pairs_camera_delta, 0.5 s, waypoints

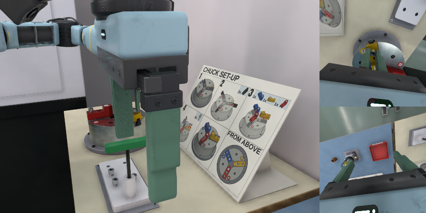R -20 41 242, 2 95 31, -36 -28 89, 110. L -89 3 867, 3 95 31, -91 15 -39, 15. Base. Camera 413, -2 -95 -31

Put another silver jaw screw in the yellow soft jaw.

R: position x=+0 y=+0 z=+0 | L: position x=+0 y=+1 z=+1 rotation rx=+2.0 ry=+62.9 rz=+20.2 grip=-15 | base forward=+0 left=+0 turn_left=+0.0
